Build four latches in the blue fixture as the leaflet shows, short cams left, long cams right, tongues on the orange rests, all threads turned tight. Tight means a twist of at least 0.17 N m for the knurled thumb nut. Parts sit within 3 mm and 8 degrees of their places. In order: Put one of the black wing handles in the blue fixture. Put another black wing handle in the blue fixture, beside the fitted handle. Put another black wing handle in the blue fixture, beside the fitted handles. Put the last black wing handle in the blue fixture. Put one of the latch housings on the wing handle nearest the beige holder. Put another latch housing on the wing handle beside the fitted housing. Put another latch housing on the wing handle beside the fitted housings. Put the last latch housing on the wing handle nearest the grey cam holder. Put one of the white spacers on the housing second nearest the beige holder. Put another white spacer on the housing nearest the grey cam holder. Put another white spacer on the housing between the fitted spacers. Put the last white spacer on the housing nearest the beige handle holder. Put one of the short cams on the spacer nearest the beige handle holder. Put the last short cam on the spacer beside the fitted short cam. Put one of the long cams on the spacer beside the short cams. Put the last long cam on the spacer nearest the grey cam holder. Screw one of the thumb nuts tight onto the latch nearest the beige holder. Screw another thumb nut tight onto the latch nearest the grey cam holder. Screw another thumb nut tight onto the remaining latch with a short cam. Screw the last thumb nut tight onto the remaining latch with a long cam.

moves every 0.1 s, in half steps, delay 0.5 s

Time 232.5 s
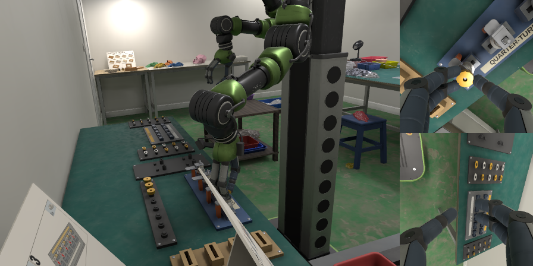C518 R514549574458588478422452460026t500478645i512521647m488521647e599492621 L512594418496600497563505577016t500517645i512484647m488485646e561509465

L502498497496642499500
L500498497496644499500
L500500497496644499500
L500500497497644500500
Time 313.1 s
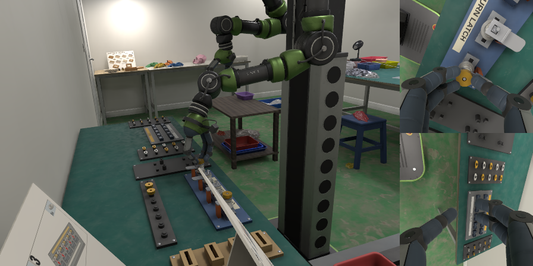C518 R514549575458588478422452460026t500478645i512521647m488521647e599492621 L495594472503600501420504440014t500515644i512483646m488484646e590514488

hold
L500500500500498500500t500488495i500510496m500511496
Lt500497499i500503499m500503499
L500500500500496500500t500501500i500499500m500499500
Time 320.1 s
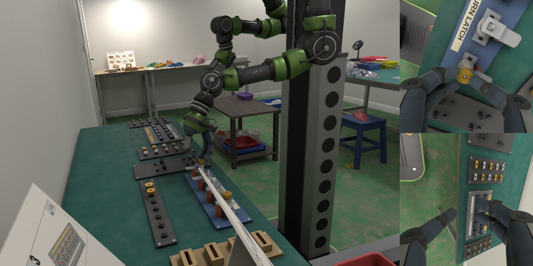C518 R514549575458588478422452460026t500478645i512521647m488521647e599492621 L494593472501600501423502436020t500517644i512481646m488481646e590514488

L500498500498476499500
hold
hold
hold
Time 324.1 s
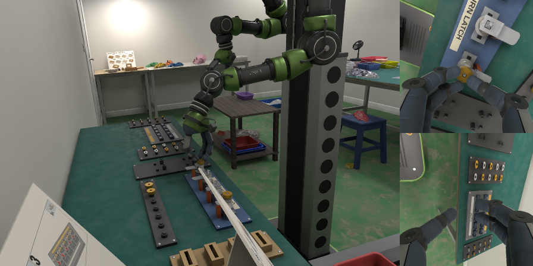C518 R514549575458588478422452460026t500478645i512521647m488521647e599492621 L494593472501600501420501440006t500509642i512484646m488489645e591514488

hold
Lt500490496i500513495m500508496
Lt500501500i500504498m500499499
Lt500512503i500495500m500490501
Lt500516504i500492501m500487502
Lt500517504i500491502m500488502
Lt500508501i500494501
Lt500502500i500498500
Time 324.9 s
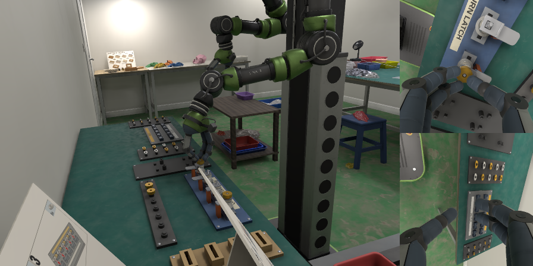C518 R514549575458588478422452460026t500478645i512521647m488521647e599492621 L494593472501600501420501440006t500509642i512484646m488489645e590514488

Lm500499500
hold
hold
L503488500
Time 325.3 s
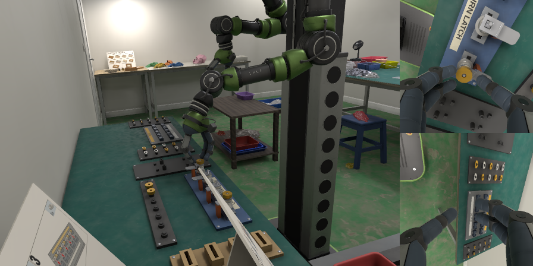C518 R514549575458588478422452460026t500478645i512521647m488521647e599492621 L494593472501600501420501440031t500525646i512476647m488477647e590514488

L502470497501498498500
L497448493501474498500
L488434486500438500500
L478434482499404502500
L472444481499388504500
L469458481500382510500
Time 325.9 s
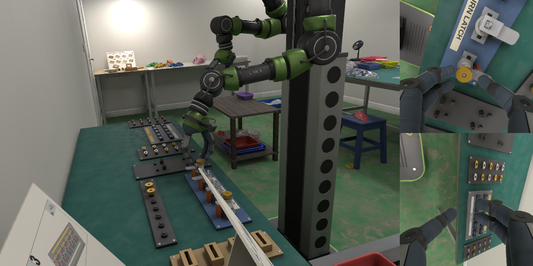C518 R514549575458588478422452460026t500478645i512521647m488521647e599492621 L494592472501600501420501440033t500525646i512476647m488476647e591514488

L470468479502382518500
L472474481503382527500
L475478480506384533500
L477482481509386536500
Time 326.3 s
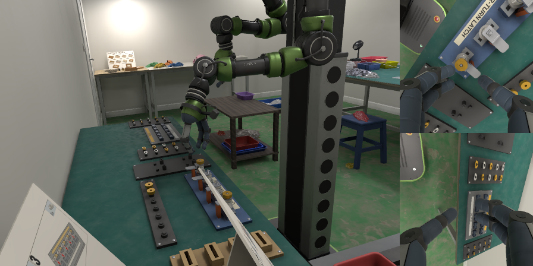C518 R514549575458588478422452460026t500478645i512521647m488521647e599492621 L492582470500600502447502415033t500525646i512476647m488476647e588514488

L477486481515388538500
L478488480522388535500
L475490480527388531500
L473492479532388527500
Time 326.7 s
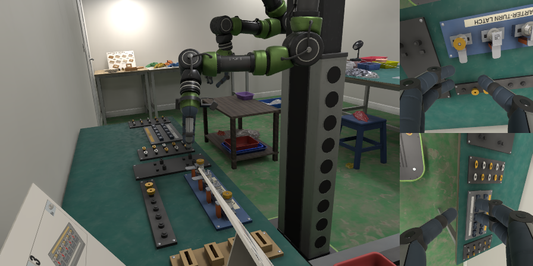C518 R514549575458588478422452460026t500478645i512521647m488521647e599492621 L487576467487599500513502401033t500525646i512476647m488476647e578514488

L470494479537388521500
L473496479540388516500
L473496479542388513500
L473500479542390513500
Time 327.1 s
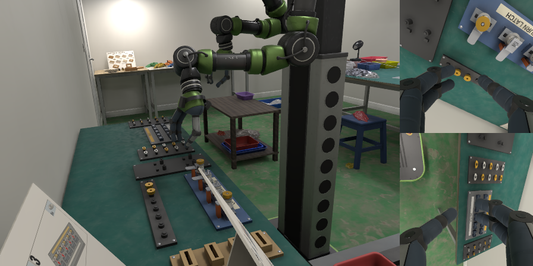C518 R514549575458588478422452460026t500478645i512521647m488521647e599492621 L482574464468594495569520431033t500525646i512476647m488476647e574514487

L470502479544390511500
L470506479545390509500
L470506479545388505500
L473510479544388497500
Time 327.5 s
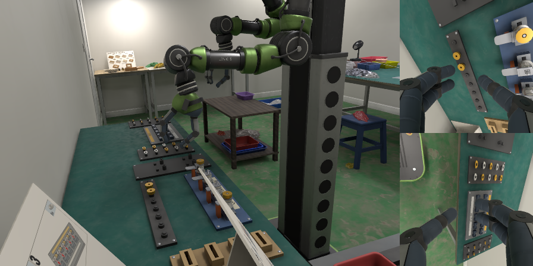C518 R514549575458588478422452460026t500478645i512521647m488521647e599492621 L477573460461591490592539493033t500525646i512476647m488476647e568513485

L470512479542388488500
L470518479540390481500
L469520481536390476500
L470526479531388473500
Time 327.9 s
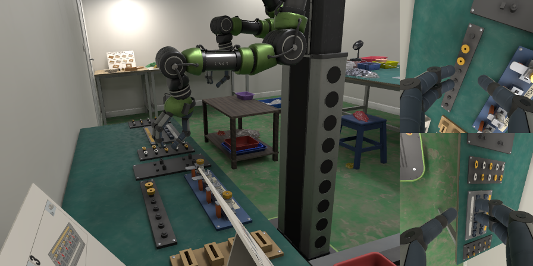C518 R514549575458588478422452460026t500478645i512521647m488521647e599492621 L471574457462592488572537559033t500525646i512476647m488476647e562512481

L471530482528386471500
L472538481520386475500
L472548481515384481500
L474564482507388490500
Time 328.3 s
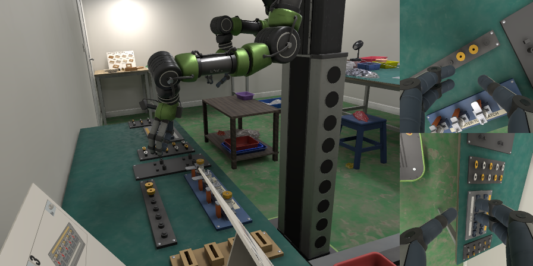C518 R514549575458588478422452460026t500478645i512521647m488521647e599492621 L467577453476597490520515597033t500525646i512476647m488476647e556510476

L477580484502396497500
L484580489500420500500
L490568493499450502500
L495544497498476503500
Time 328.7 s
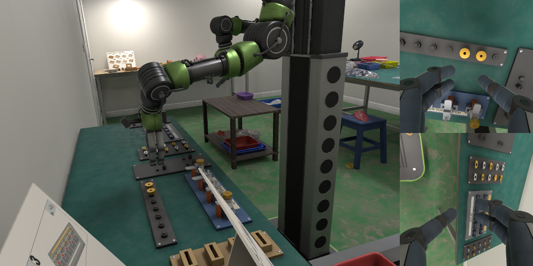C518 R514549574458588478422452460026t500478645i512521647m488521647e599492621 L462583450497600497456502590033t500525646i512476647m488476647e548506471

hold
hold
L504500501
hold
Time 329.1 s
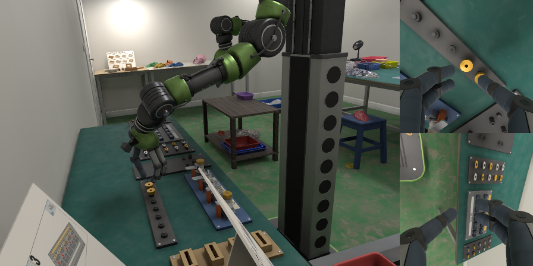C518 R514549575458588478422452460026t500478645i512521647m488521647e599492621 L458595447502600500415502552033t500525646i512476647m488476647e544504470

hold
hold
L500502500
L500510500
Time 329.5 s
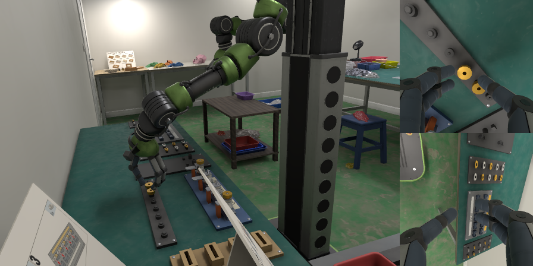C518 R514549574458588478422452460026t500478645i512521647m488521647e599492621 L457600447501600500411501546033t500525646i512476647m488476647e542503470

L502522501
L502528501
L502526501
L503518500
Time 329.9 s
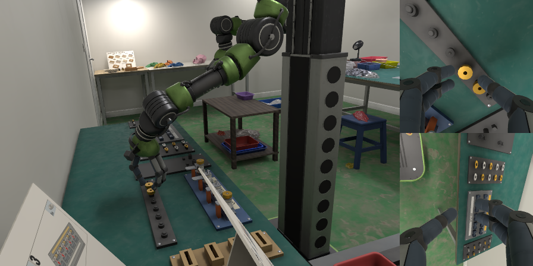C518 R514549574458588478422452460026t500478645i512521647m488521647e599492621 L457600447501600499412501547033t500525646i512476647m488476647e542504470

hold
hold
hold
hold
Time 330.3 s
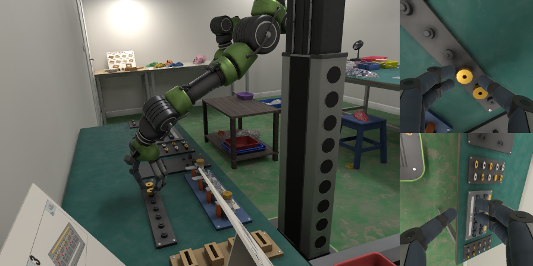C518 R514549574458588478422452460026t500478645i512521647m488521647e599492621 L457603447501600499412502547033t500525646i512476647m488476647e540502469

L502498501
hold
L503496502
hold
hold
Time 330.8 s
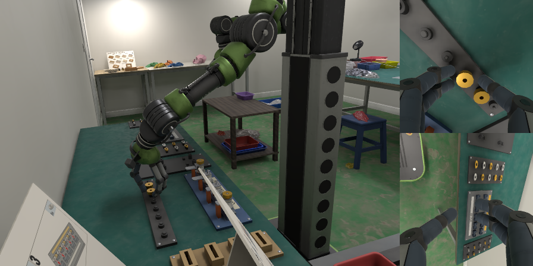C518 R514549574458588478422452460026t500478645i512521647m488521647e599492621 L457605447501600499412501547033t500525646i512476647m488476647e538501468

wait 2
Lt500496500i500504500m500505500
Lt500495500i500505500m500506500
Lt500495500i500505500
Lt500495500i500505500m500506500
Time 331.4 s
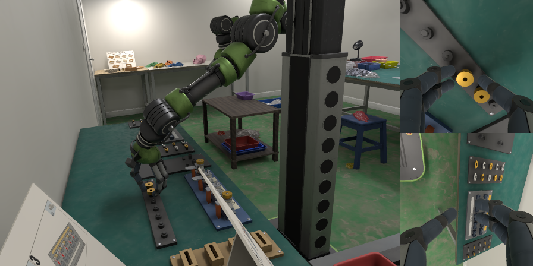C518 R514549574458588478422452460026t500478645i512521647m488521647e599492621 L457605447501600499412501547033t500525646i512476647m488476647e538501468

Lt500495500i500505500m500506500
Lt500495500i500505500m500506500
Lt500499500i500505500m500501500
Lt500497499i500502499m500503499
Lt500493497i500504498m500506497
